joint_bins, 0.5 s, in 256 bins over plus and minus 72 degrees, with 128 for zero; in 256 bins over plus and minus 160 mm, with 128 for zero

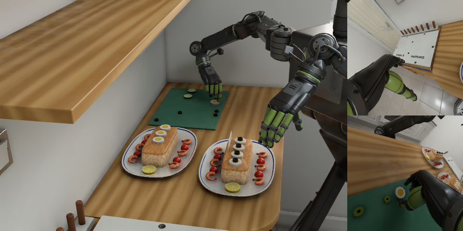R joints 89 117 -119 68 126 -93 -143, 45 -624 41, -1 1 -100, 9 100 1, 30, tips 15 15 124, 15 78 125, 7 44 74, -10 40 66, -21 39 59. L joints 97 52 -67 125 74 -99 68, 429 178 318, 0 0 -100, -100 0 0, 96, tips 15 12 123, 21 -106 124, 4 -106 125, -13 -107 122, -28 -104 102. Torso joints 434. Base. Camera 1171 916 858, -46 -78 -43, -85 52 -4

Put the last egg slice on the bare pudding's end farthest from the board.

131 127 122 126 129 131 126 81 128 128 128 128 128 128 128 128 128 128 128 128 128 128 128 128 128 128 128 128 128 128 255 128 128 128 128 128 128 128 128 128 128 128 128 128 128 128 128 128 128 128
